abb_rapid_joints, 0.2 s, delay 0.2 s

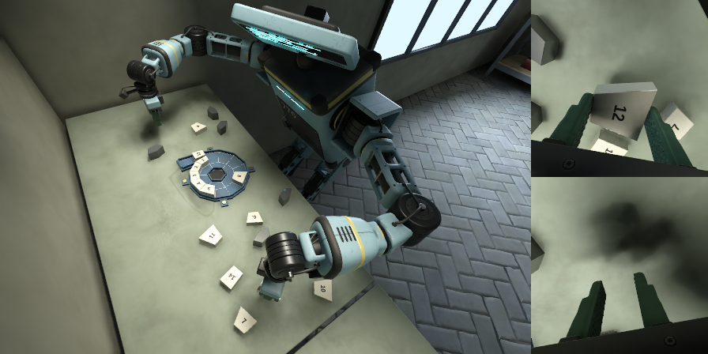R joints 121 51 -94 85 -88 88 -144, 572 -345 75, 0 0 -100, -4 -100 0, 33. L joints 123 66 -95 87 93 -89 -31, 530 454 81, 1 -2 -100, 79 61 0, 57. Torso joints 394. Base. Camera 694 574 768, -39 -49 -78, -83 55 8
T_ROB_R: MoveAbsJ [121.5,50.9,-94.4,84.7,-87.5,88.5,-144.1], vmax, fine, tool0;
T_ROB_R: g_MoveTo 33.1;
T_ROB_L: MoveAbsJ [123.2,65.5,-95.1,87.3,92.8,-88.8,-30.9], vmax, fine, tool0;
T_ROB_L: g_MoveTo 57.2;
Set_torso [394.4];
Set_base [0.0,0.0,0.0];

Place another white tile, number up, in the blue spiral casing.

T_ROB_R: MoveAbsJ [121.6,50.9,-94.3,84.8,-87.5,88.6,-144.1], vmax, fine, tool0;
T_ROB_L: MoveAbsJ [126.2,60.4,-96.5,100.4,94.5,-89.0,-40.1], vmax, fine, tool0;
T_ROB_L: g_MoveTo 47.3;
Set_torso [393.4];
Set_base [0.0,-0.1,0.0];
